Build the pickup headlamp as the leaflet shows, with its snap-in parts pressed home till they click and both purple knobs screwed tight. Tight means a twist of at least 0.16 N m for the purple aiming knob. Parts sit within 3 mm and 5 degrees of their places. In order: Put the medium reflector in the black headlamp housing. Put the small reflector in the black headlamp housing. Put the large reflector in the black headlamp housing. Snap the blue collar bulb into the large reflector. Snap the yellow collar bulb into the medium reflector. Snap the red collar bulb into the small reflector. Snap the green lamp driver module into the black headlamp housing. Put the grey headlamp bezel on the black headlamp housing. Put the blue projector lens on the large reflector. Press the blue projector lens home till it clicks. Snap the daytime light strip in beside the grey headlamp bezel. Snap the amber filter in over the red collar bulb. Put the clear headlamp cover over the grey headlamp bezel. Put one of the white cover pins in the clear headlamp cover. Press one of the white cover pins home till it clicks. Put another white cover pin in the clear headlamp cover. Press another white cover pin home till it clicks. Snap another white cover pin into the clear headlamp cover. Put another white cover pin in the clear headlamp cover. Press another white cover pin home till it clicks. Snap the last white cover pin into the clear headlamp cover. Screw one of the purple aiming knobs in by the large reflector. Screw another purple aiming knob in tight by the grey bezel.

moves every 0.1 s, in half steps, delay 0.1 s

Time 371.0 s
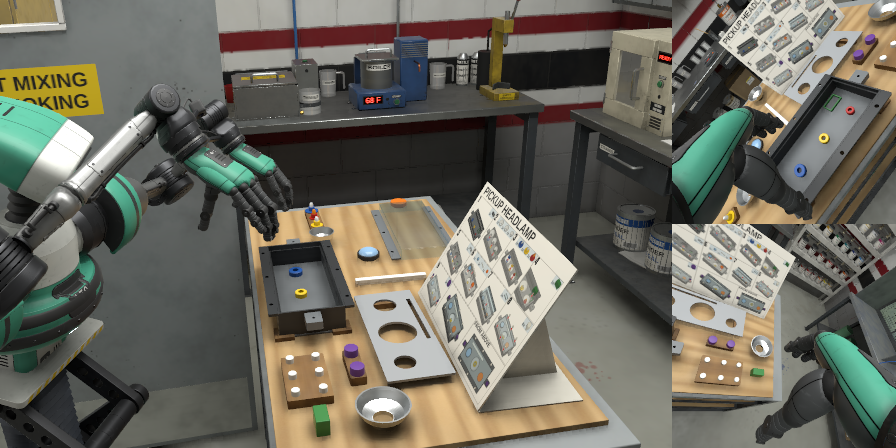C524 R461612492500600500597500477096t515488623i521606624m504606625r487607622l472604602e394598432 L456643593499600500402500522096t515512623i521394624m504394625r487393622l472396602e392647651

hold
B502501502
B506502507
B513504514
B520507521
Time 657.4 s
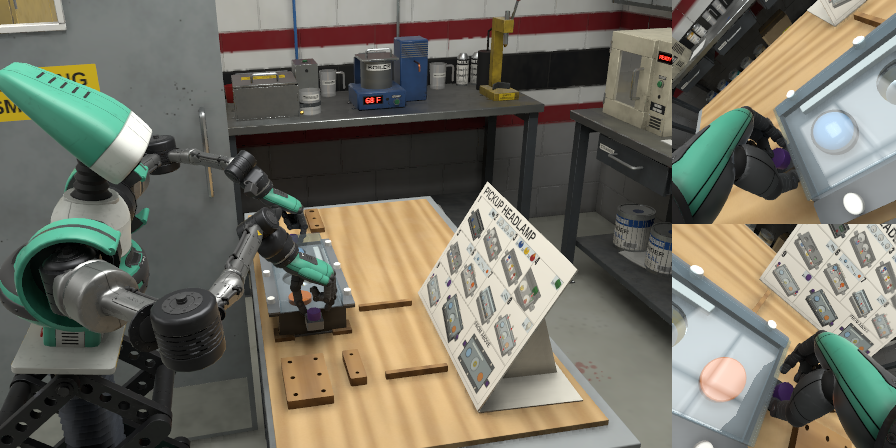C524 R485679539500600500599500516019t515523624i515571625m507543574r490541566l479539560e444634449 L472679625500600500401500486018t515476624i515429625m506456574r490460566l479461560e383638678

R507500459t499500500 L487498542i500499500
R547500486i500489499 L449500516t493492499
R557500524i500490499e526494527 L444500480t495491498
R534500548i500497500 L469500456t499498499
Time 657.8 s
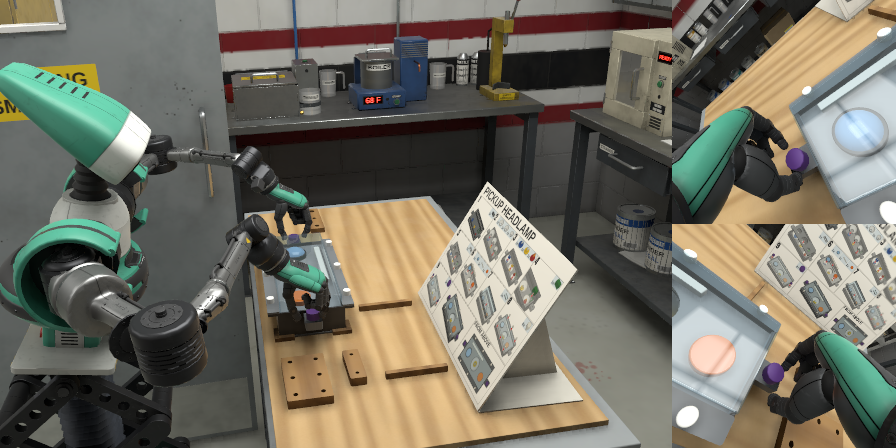C524 R488679534500600500599500516018t515524624i515571625m507543574r490541566l479539560e443634448 L468679630500600500401500486020t515477624i515427625m506456574r490460566l479461560e374637679

R491500541i500501500 L509502459t501500500i501507500e539498496
R449500514t508510500 L548502482i502513500
R443500476t506510499 L558500520i501512499
R468498452t502503500 L531498546i500503499
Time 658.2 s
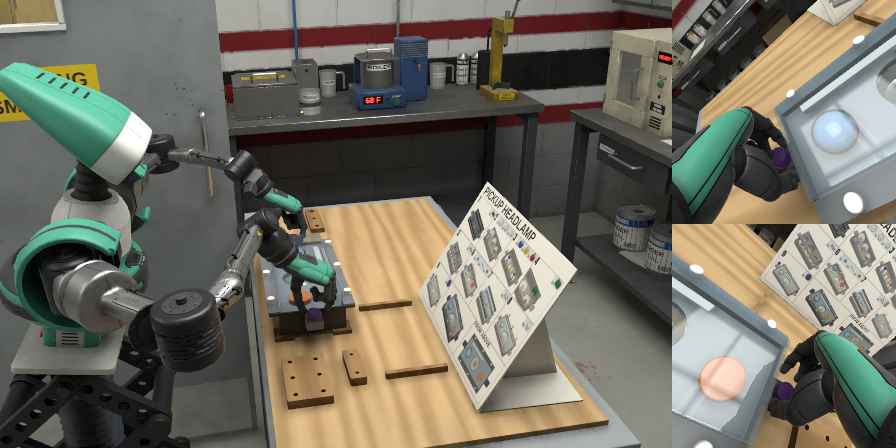C524 R485679539500600500599500516019t515523625i515571625m507543574r490541566l479539560e444634449 L472679625500600500401500486018t515477624i515430626m506456574r490460566l479461560e382637678

R509500457t500499500 L487498542i499499500
R547500486t499498500i499489499 L448500518t492492499
R555500523i500490499e526494529 L444500480t494491499i500498500
R532500550i500497500 L469502454t498498500
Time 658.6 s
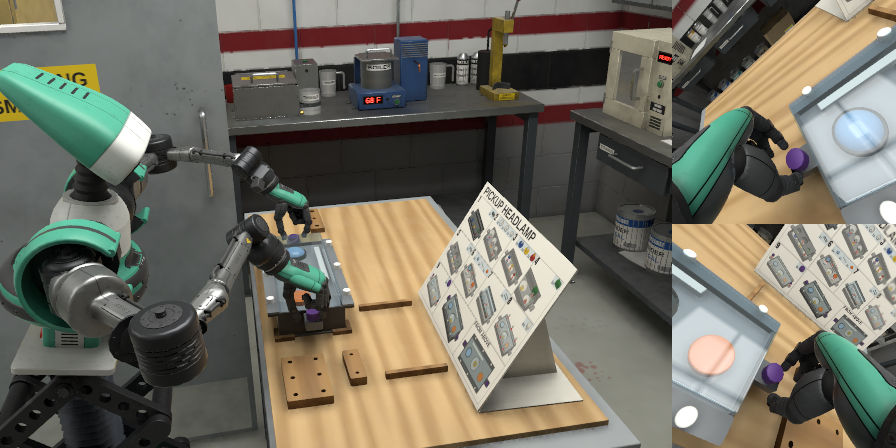C524 R488679534500600500599500516019t516523624i515571625m507543574r490541566l479539560e443634448 L468679630500600500401500486020t515477624i515428626m506456574r490460566l479461560e374636679

R500500538i500501500 L500502462t501500500i501507499
R477500502t507510500 L522502491i502513499
R475498478t505511499 L525500518t501501500i501513499
R483498481t502508499 L513498516i501509499
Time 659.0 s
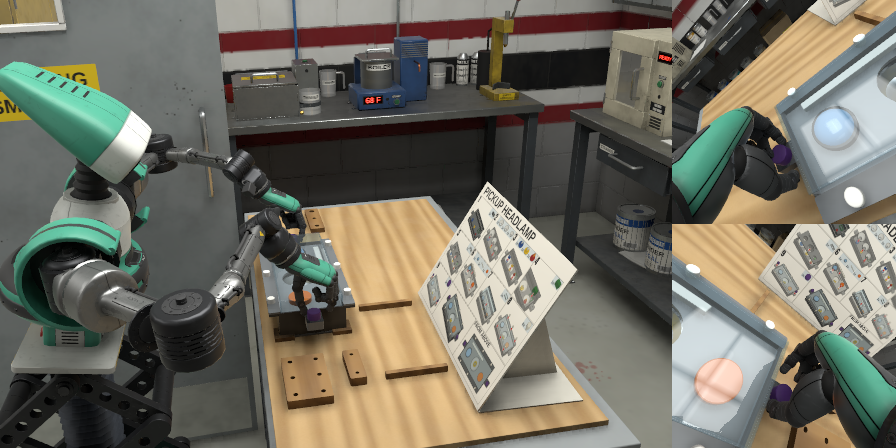C524 R488679538500600500599500516020t516522625i515570625m507543574r490541566l479539560e444634449 L469679626500600500401500486018t515476624i515428625m506456574r490460566l479461560e378637679

R493500495t500501500 Li500503500
Rt499498500 Li500499500
hold
R496500501t499498500 L502500498i499498500
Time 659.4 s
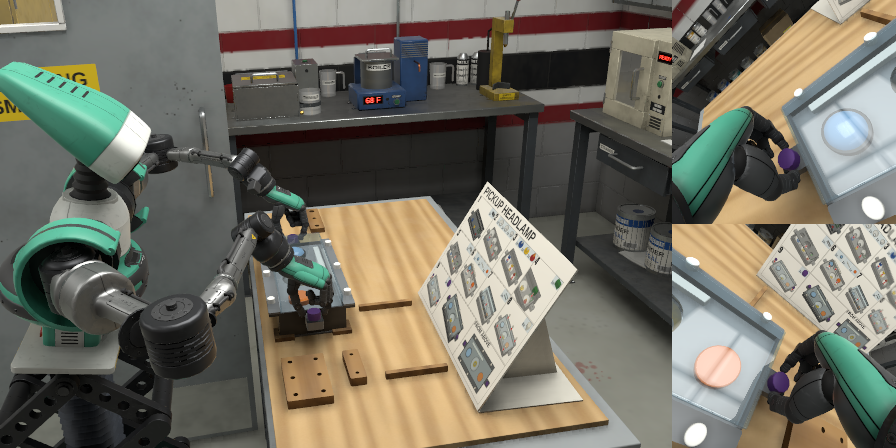C524 R487679537500600500599500516017t516525624i515570625m507543574r490541566l479539560e444634449 L470679628500600500401500486017t515476624i516432625m506456574r490460566l479461560e378637679

R481498507 L517498493
R468498509 L532498491
R476500486 L526500515
R496502465i501492499 L504500537
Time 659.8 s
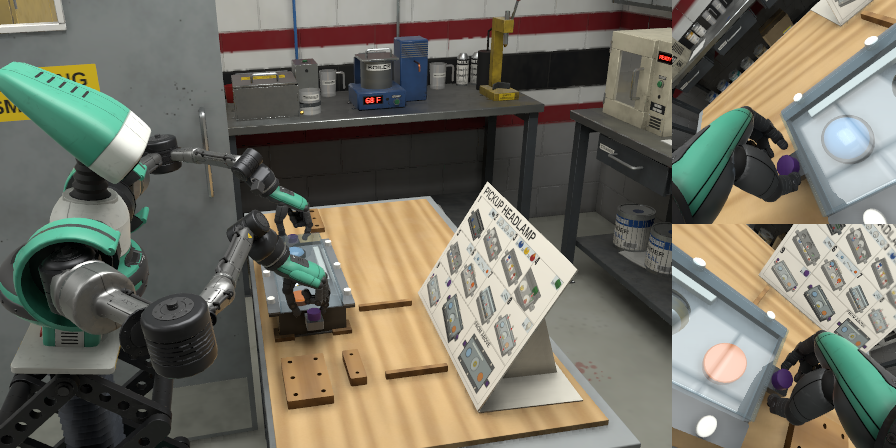C524 R483679538500600500599500515022t516524624i514578626m507543574r490541566l479539560e443634448 L474679627500600500401500486025t514483625i515430625m506456574r490460566l479461560e382637678

R531502473i500489499 L465500529t499491499
R556500505i500487499e515496517 L440500498t496488499
R546500538i500494499e536492541 L453500466t499494499
R516500547i500501500 L490500454t500499500
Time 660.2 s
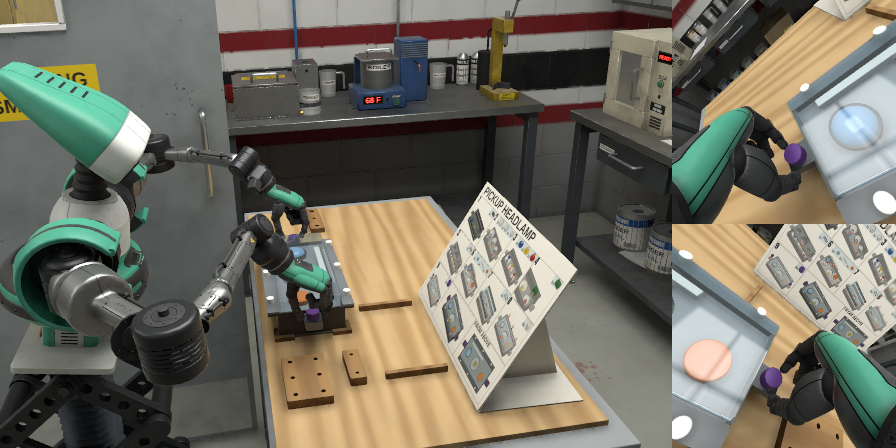C524 R490679535499600500599501516021t514520624i515568625m507543574r490541566l479539560e444634449 L467679629501600500401501485020t515475624i514424626m506456574r490460566l479461560e374637679

R486500520t505507500 L532502467t500502500i502510499
R474498486502492498500t507511500 L557502499i503514499
R478498476500456498500t504509499 L547498536i501506499
R488498488500420498500t501504499 L510496546i500501500
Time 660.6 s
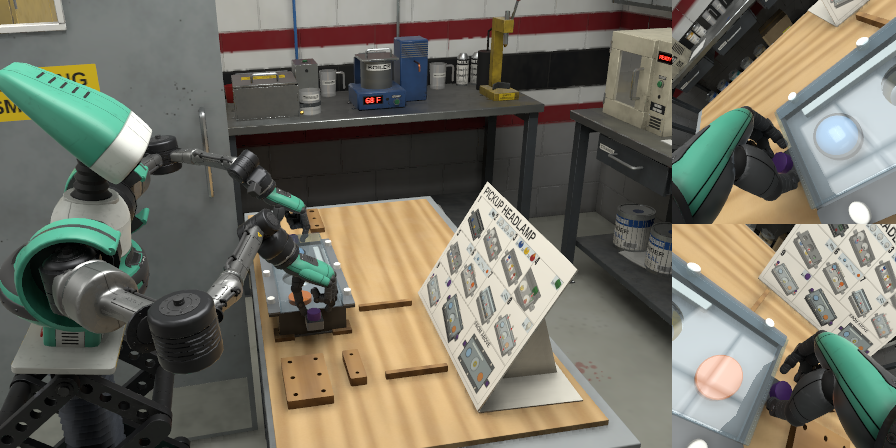C524 R487679537500600500598500520018t516523625i515570625m507544574r490541566l479539560e442634447 L473679626500600500401500486021t516480625i516431625m506456574r490460566l479461560e382638678

R498498498500434498500t499500500 L468498533i499498500
Rt498498500 L443500503t494491499
R502498502500494500500 L453502466
L486500451t500499500i500501500
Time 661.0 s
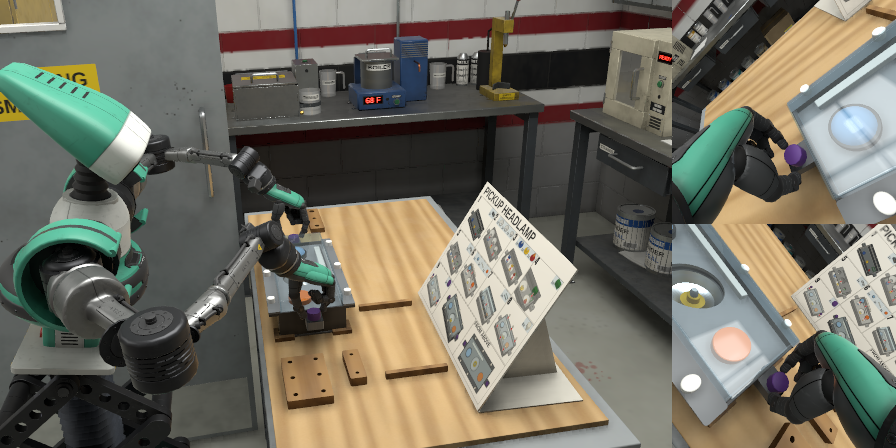C524 R487679537500600500585500553017t515524624i515570625m507544574r490541566l479539560e438635443 L467679630501600500401501485021t514477624i514424626m506456574r490460566l479461560e374637679

L530500465i502509500e552498495
L557500497i502513499
R498500500 L547498534
L510502550i500501500
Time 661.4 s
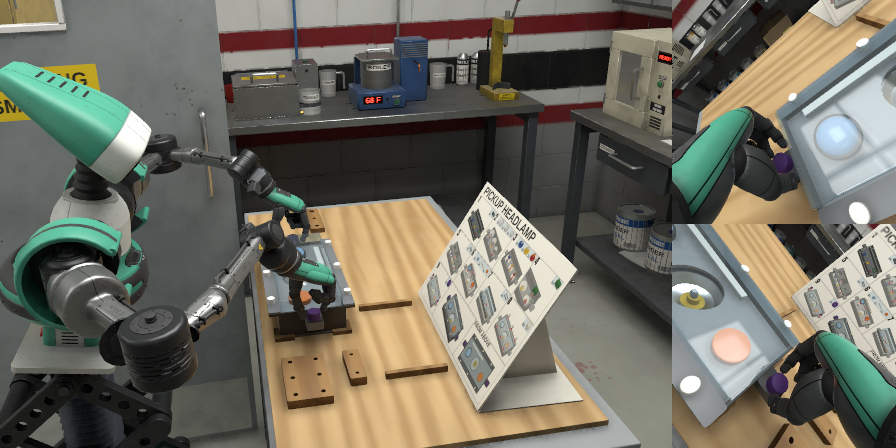C524 R487679536500600500584500554018t515524624i515570625m507544574r490541566l479539560e438635442 L473679626500600500401500486021t516479625i515430625m506456574r490460566l479461560e382637678

L468502535
L442502505t493492499
L453500464
L484498451t500499500
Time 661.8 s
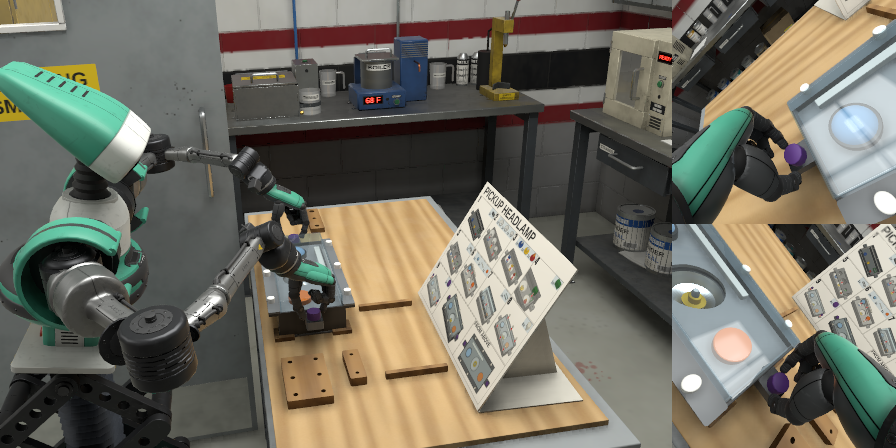C524 R487679537500600500584500554018t515524624i515570625m507544574r490541566l479539560e438635443 L467679630501600500401501485021t515477624i515424626m506456574r490460566l479461560e374636679

L513500472i501508499
L526500504500494502500i502514498
L521500522500456502500i501511498
L508500513500420500500i501507499e569500487
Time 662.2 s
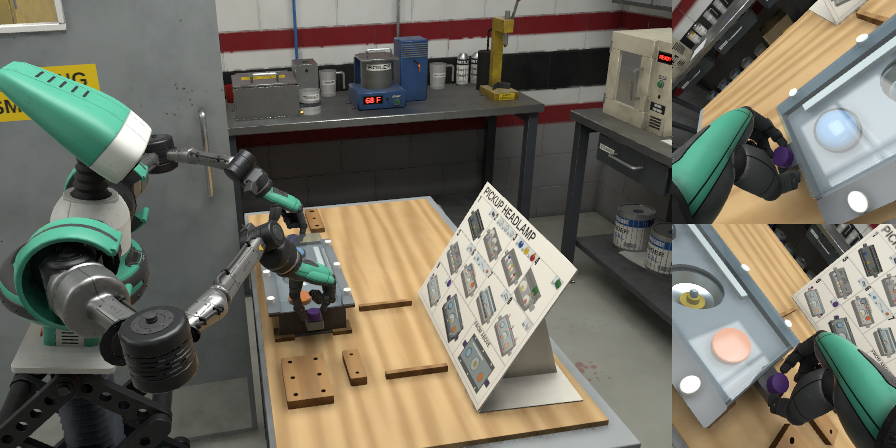C524 R487679537500600500584500554018t515524624i515570625m507544574r490541566l479539560e438635442 L470679627500600500402500481018t515476624i515430625m506456574r490460566l479461560e381637678

L502500502500434498500i500501500
L500498498502470498500
hold
L498498500i500498501
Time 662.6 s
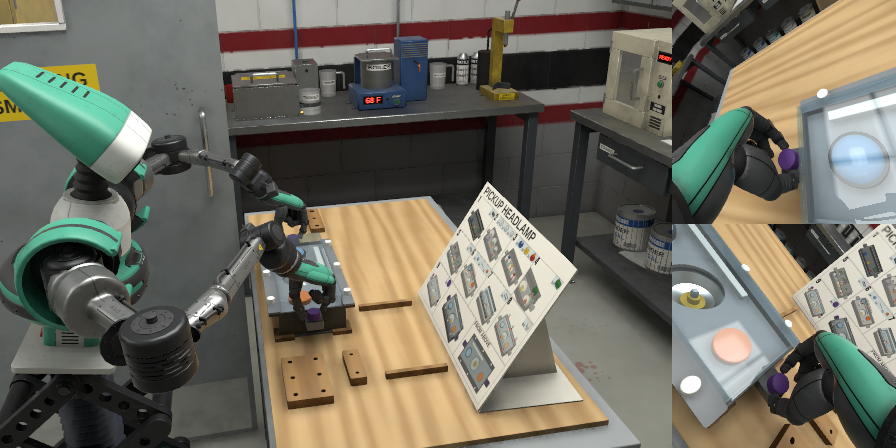C524 R487679537500600500584500554018t515524624i515570625m507544574r490541566l479539560e438635443 L470679628501600500415500448017t515476624i516432625m506456574r490460566l479461560e388637677

hold
hold
Rt500502500i500498500 Lt500497500i499503500
Rt500504500i500496500 Lt500495500i499506500
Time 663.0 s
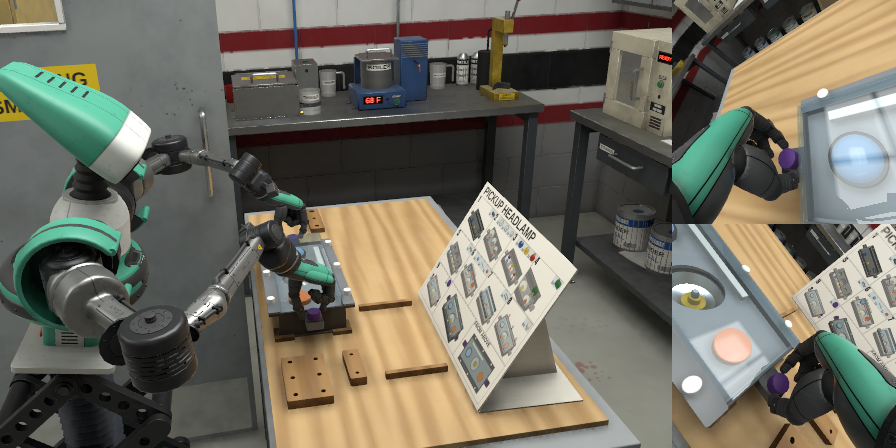C524 R487679537500600500584500554018t515524624i515570625m507544574r490541566l479539560e438635443 L470679628500600500415500448018t515476624i516430626m506456574r490460566l479461560e388637677

Ri500496500
Rt500503500i500496500 Lt500496500i500507500
Rt500503500i500501500 Lt500499500i501504499
Rt500504499i501494499 Lt501487496i503516495m500500499r500500499l500500498
Rt502517495i503481494m500500498r500500498l500500498 Lt502474491i505528489m501500497r500500497
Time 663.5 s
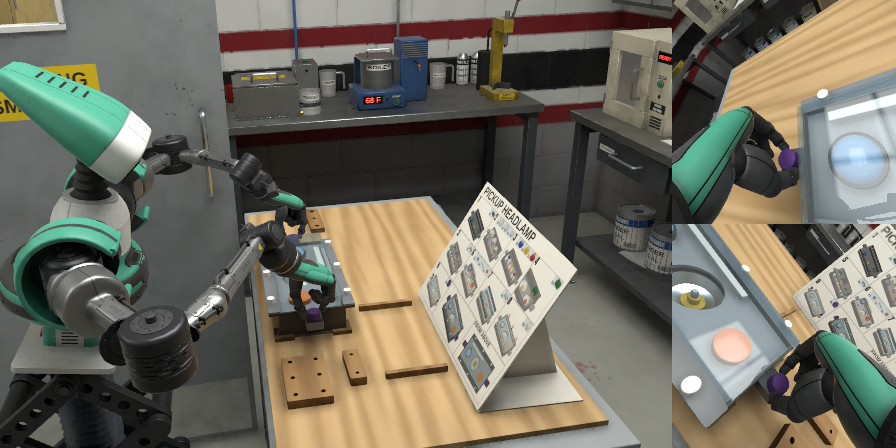C524 R487679537500600500584500554013t515528624i515568625m507543574r490541566l479539560e438635443 L470679628500600500415501448012t515472624i515434626m506456574r490460566l479461560e388637677

Rt503529489i505470488m500500497r500500497l501500497 Lt503466485i506535483l501500497
Rt504532486i506467485m500500497 Lt503467486m500500497r500500497l501499497
Rt504532486m500500497r500500497l501501497 Lt503467486m500500497r500500497
Rm500500497r500500497 Lt503470488i504531486m500500497l501500498
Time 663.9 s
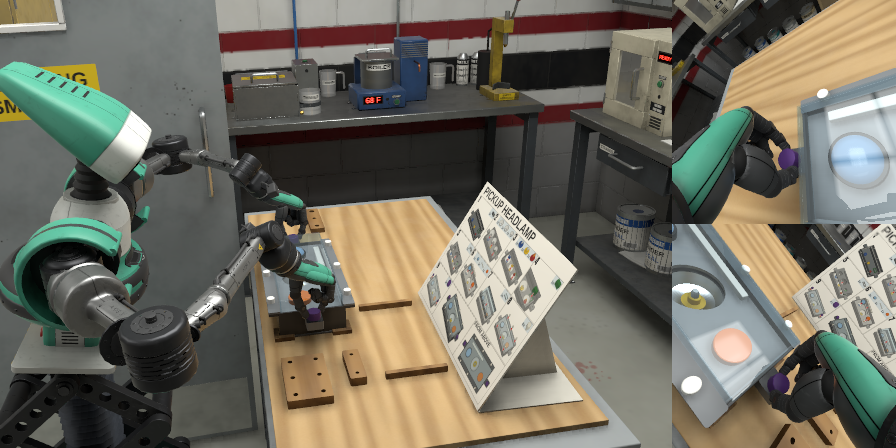C524 R487679537500600500584500554010t515530623i515565625m507544571r490540563l479539557e438635443 L470679628500600500415501448010t515471624i516435626m506456570r491460562l479460556e388637677

Rm500500497l500500498 Lt503478492i503524491m500500497r500500497l500500498
Rm500500497r500500497l500500498 Lt503484495i502519494m500500497l500500498
Lt503480493i503522492m500500497r499500497l500500498
R500498498500508500500m500500497r500501497l500501498 L498500500500506500500t504474490i504527489m500500497r499499497l500499498
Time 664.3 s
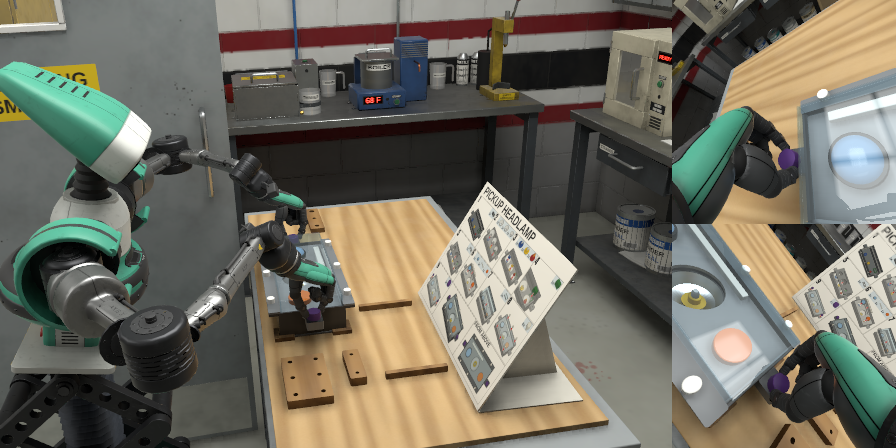C524 R486679537500600500584500554010t515530623i515565625m507544567r490540559l479540554e438635443 L470679628500600500415501448011t515471624i516435626m507456566r490460559l479460554e388637677

R500500498500520500500 L498500500500520500500m500500497l500499498
R500500500500530500500m500500497r500501498l500501498 L498498500500530500500i504528488
R500500500500536500500 L498498500500534500500t503471488i505531486m500499498r500499499l500499499
R500500498500536502500e519490519 L500498498498536500500t501468487i505534484r500498499
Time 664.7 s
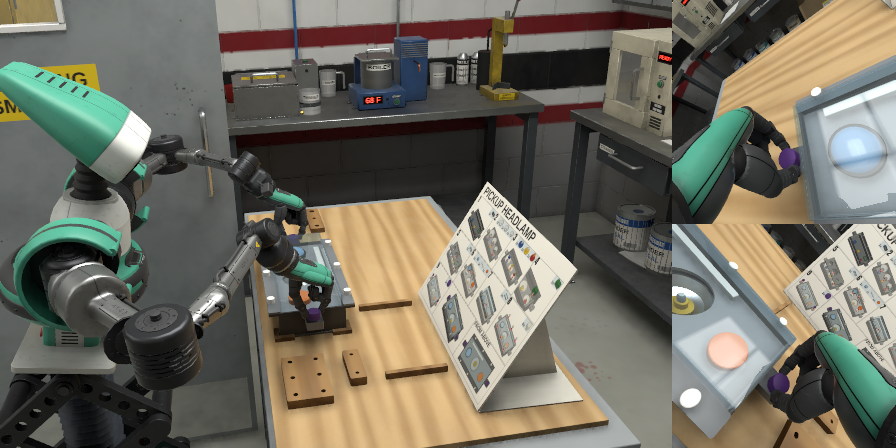C524 R487679537500600500592500538010t513530623i515565625m507544564r490541557l478541552e440635445 L470679628500600501407500463010t519471624i516435626m507456563r490459557l478459552e383637678

R500500498500536502500t506532487m500501499r500501499l500501499 L501498496498536500500t500468486
R500500498500536500500 L500498498500536500500i507534484
R498500498500536500500 L498498498500536500500
R499500496500530500500t510532487r500501499 L498498498500530500500
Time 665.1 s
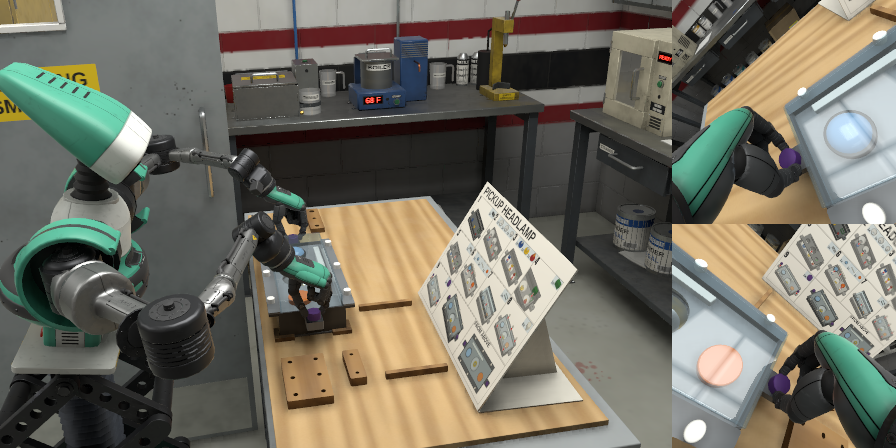C524 R487679537500600500599500515010t510530623i515565625m507545563r490542556l478542551e444634449 L470679628500600500401500487010t521470624i515435625m507455562r490457556l478458551e378637679

R499500496500522502500 L501498496500522500500t497468487
R499500496500516502500 L501498496500516500500
R499500496500514500500 L499498496498512500500t495468486
R499500496498512500500t513533486i506469486 L499498496498512500500
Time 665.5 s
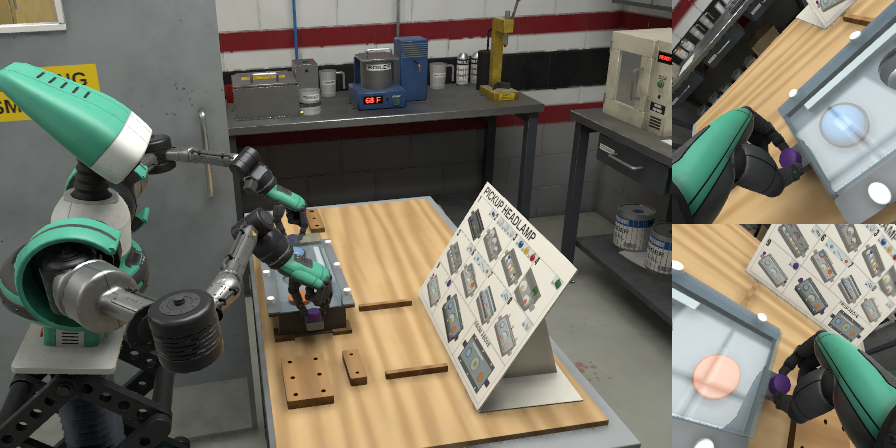C524 R487679537500600501600500502010t510530623i515564625m507545563r490543556l478542551e446634451 L470679628500600500400500499009t522470624i515435626m507455562r490457556l478458551e376637679

R499500496498512500500 L499498496500512500500t494469486i507535483
R499500496500512502500 L499498496500514500500
R499500496500514502500 L499498496500514500500
R499500496500514502500 L499498496500512500500t493469486
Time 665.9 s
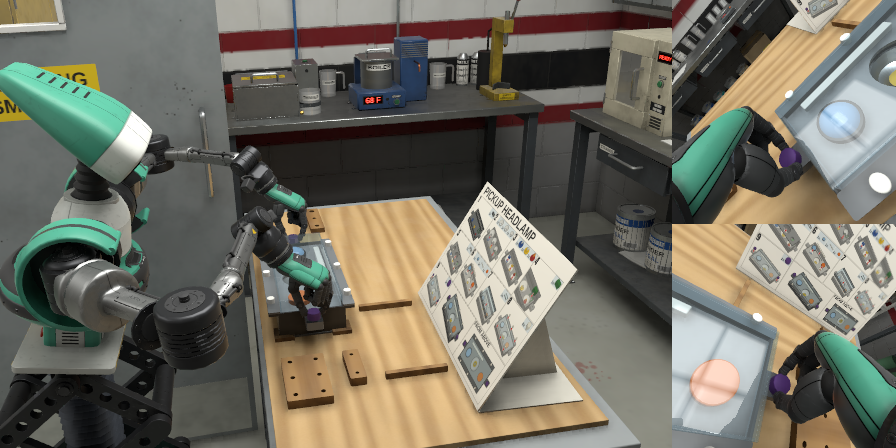C524 R487679537500600500600500494010t510530623i516564625m507545563r490543556l478542551e448633453 L470679628500600500400500508009t522470624i515435625m507455562r490457556l478458551e375637679

R498500498500498500500 L498498498500498500500
Rt515533486 Lt492469486
hold
R498500498500500500500
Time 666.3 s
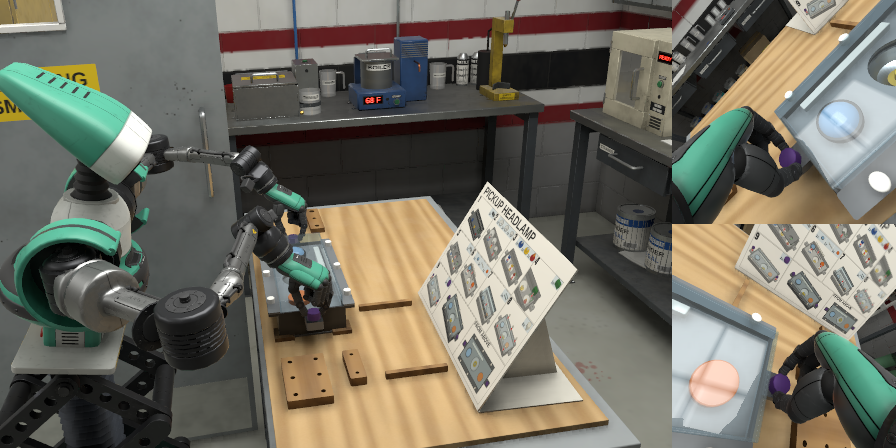C524 R487679537500600500600500496010t511529623i516564625m507545563r490543556l478542551e447634453 L470679628500600500400500506010t521470624i515435626m507455562r490457556l478458551e375637679

Lt492469486
Rt511524492i503478492 Lt496478492i505526490
Rt503507498i500493498 Lt497493498i501508498
Rt500499500i500501500 Lt500501500i499500500
Rt500499500i500501500 Lt499501500i498499500
